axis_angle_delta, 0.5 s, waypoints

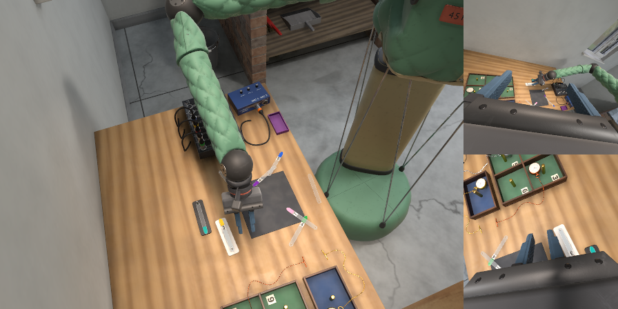R 671 -469 941, 50 22 -84, 41 -91 0, 26. L 737 -24 1432, 7 -94 -32, -94 -17 29, 110. Camera 1013 -343 1896, -51 -21 -83, -27 96 -8

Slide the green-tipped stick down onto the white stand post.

right position: -5.5 12.0 -2.6; rotation: 0.00 0.00 -1.00 33.3
left position: 0.0 -0.1 0.0; rotation: 0.59 0.78 -0.21 0.1
